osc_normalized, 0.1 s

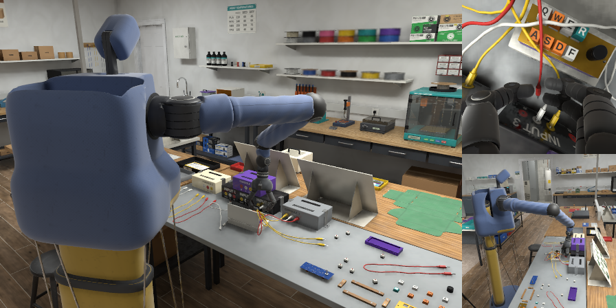R 646 -439 41, -20 2 -98, 8 100 0, 15, tips 0 -19 159, 15 18 160, -15 18 160. Base. Camera -1071 -642 890, 93 19 -30, 20 -98 -1

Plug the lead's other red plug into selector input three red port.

[-0.005, -0.001, -0.037, 0.000, 0.000, 0.000, 0.81, 0.000, 0.000, 0.000, 0.000, 0.000, 0.000, 0.000, 0.000, 0.000, 0.000, 0.000, 0.000]
